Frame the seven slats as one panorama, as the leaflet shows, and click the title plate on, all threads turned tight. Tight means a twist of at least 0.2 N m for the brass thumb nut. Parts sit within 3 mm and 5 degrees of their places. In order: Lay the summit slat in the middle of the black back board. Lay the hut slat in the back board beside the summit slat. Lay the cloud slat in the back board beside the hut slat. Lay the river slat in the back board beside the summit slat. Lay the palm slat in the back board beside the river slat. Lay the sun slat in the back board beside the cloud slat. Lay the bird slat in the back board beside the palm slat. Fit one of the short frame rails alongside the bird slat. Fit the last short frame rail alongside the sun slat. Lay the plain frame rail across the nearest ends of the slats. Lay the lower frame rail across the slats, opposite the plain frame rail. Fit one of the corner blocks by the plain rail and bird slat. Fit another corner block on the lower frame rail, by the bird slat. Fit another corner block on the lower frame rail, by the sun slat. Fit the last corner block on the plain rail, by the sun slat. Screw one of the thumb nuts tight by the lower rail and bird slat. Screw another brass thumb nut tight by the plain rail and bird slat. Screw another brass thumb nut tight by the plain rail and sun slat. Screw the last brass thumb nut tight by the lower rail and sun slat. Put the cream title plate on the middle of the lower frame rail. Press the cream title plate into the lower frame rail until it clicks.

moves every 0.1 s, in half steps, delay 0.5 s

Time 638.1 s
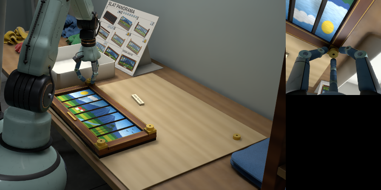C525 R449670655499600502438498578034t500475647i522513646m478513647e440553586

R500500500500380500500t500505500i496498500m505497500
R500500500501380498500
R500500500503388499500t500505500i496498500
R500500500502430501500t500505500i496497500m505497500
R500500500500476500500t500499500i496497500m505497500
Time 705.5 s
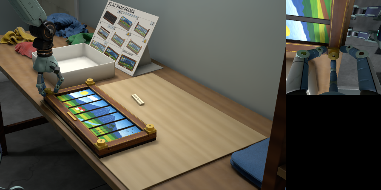C525 R411672630500600501401501485042t500471647i525514647m475515647e377542585

Rt500505498i494496497m504498498
Rt500507498i492494497m504497497
hold
Ri493494498m504497498
Rt500506498m504497498
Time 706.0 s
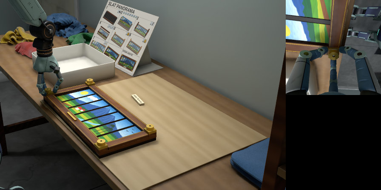C525 R411672630500600501401501485034t500475647i522514647m480512647e377542585

hold
Ri495494497m504498498
Ri494495497m505498498
R500504500500508500500
R500502500500520500500
R500502500499520502500
hold
R501504498500504500500t500504499i493495497m505496498
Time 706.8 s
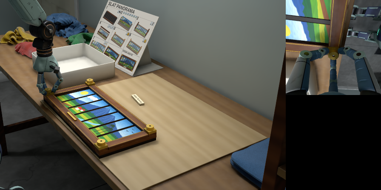C525 R411672630501600501401501485026t500479645i519512646m482510646e377541585

hold
hold
hold
R500500500
hold
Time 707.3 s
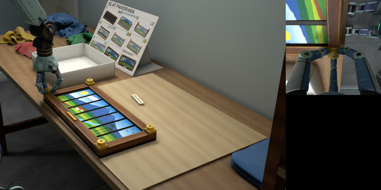C525 R411671630500600501400500496025t500479645i518512646m484511645e377541585

hold
hold
R500500500
hold
hold
hold
